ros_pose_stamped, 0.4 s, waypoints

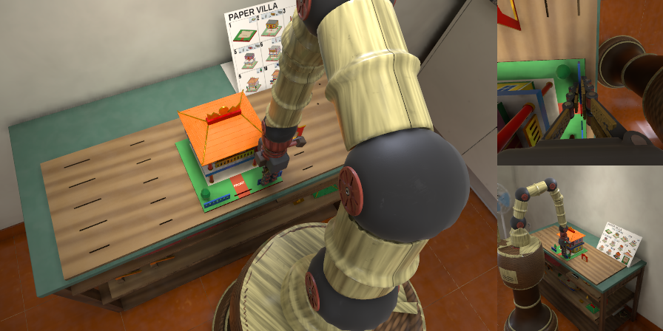R 330 -242 60, -1 1 -100, -91 41 1, 3. Base. Camera 121 173 984, 27 -39 -88, -76 -65 6
pose: {position: {x: 0.3299, y: -0.2423, z: 0.0602}, orientation: {x: 0.541, y: -0.841, z: -0.004, w: 0.000}}
gripper: {position: 0.0028}
base: {forward: 0.0000, left: 0.0000, turn_left: 0.000}

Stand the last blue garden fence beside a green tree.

pose: {position: {x: 0.3315, y: -0.2410, z: 0.0562}, orientation: {x: 0.538, y: -0.843, z: -0.004, w: 0.000}}
gripper: {position: 0.0000}
base: {forward: 0.0007, left: 0.0006, turn_left: 0.000}
